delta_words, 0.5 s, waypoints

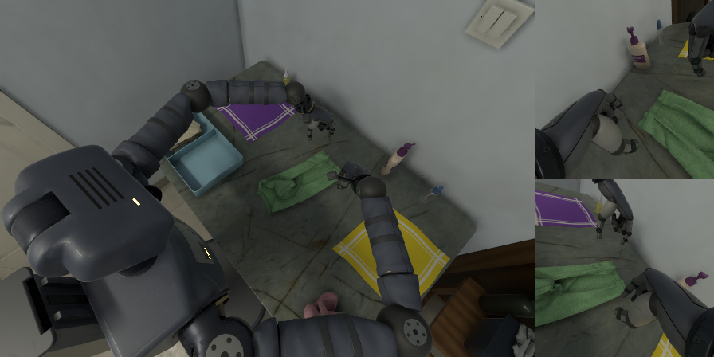R 239 767 363, -17 98 6, 27 -1 96, 10, tips 16 29 124, 16 65 125, 6 43 74, -10 40 66, -21 39 59. L 187 767 558, 4 98 -18, -99 1 -17, 40, tips 15 -9 125, 15 -86 125, 6 -43 74, -10 -40 66, -21 -39 60. Base. Camera 876, -2 90 44, 100 2 0

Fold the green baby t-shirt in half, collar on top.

R right 37 down 22 away 54 tipaway 4 cw 17 tipleft 6 open 4t500497501i499503501m500500501r500500500l500500500 L right 16 down 22 near 4 tipnear 6 ccw 11 tipright 2 close 25t500485500i499519500m500500501r500500500l501500501
